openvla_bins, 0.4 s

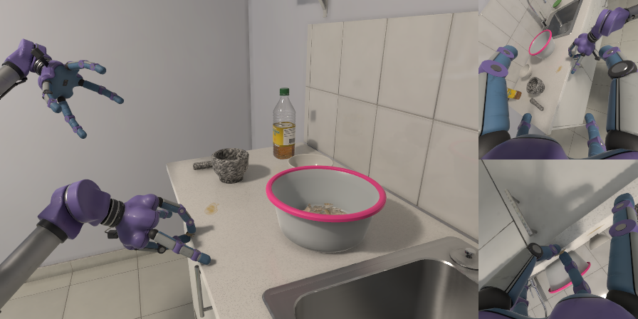R -136 192 813, 74 38 55, 45 -89 0, 4, tips 0 -6 177, 132 0 169, 0 17 178, -123 0 174. L -435 -164 933, 79 58 -20, -41 26 -87, 195, tips 0 110 179, 110 0 179, 0 -110 179, -110 0 179. Camera 1386, -4 -93 -37

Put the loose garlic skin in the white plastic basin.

128 125 128 128 128 128 0 128 128 128 128 128 128 129 128 128 129 128 128 128 128 128 128 128 128 255 128 128 128 128 128 128 128 128 128 128 128 128
